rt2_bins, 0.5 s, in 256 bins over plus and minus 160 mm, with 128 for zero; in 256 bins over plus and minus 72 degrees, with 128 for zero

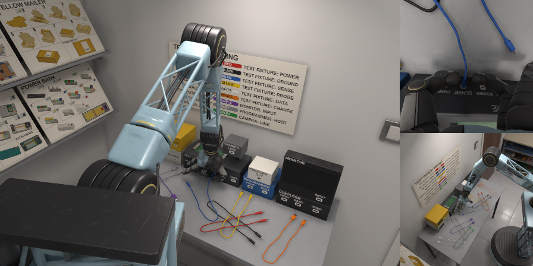R 742 -130 34, 19 -1 -98, 28 96 5, 23, tips 0 -24 158, 30 125 157, 0 22 160, -30 124 157. Base. Camera -403 -237 975, 85 12 -52, 15 -99 2

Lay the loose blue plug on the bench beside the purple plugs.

0 125 129 139 128 128 128 219 128 128 128 128 128 128 128 128 128 128 128 128 128 128 128
